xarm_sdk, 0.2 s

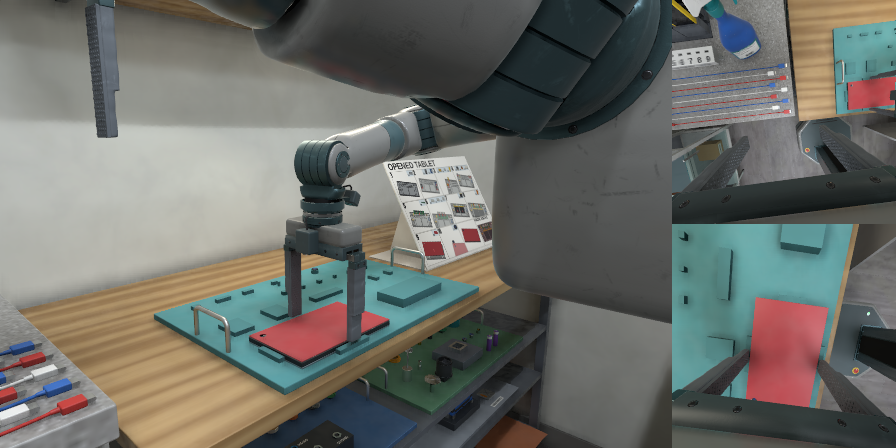R 458 -33 37, 0 0 -100, -100 3 0, 126. L 439 366 349, 0 0 -100, 0 -100 0, 128. Base. Camera -35 497 345, 65 -74 -20, -75 -66 0
right.set_servo_cartesian([458.3, -32.8, 37.2, -179.8, -0.2, -92.0])
right.set_gripper_position(840)
left.set_servo_cartesian([439.0, 366.4, 349.4, 180.0, 0.1, 0.0])
left.set_gripper_position(850)
base.move(0.0, 0.0, 0.0)

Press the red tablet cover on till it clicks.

right.set_servo_cartesian([458.3, -33.2, 39.8, -179.7, -0.2, -92.0])
left.set_servo_cartesian([438.9, 366.4, 349.4, 180.0, 0.2, 0.1])
base.move(0.2, 0.1, 0.0)
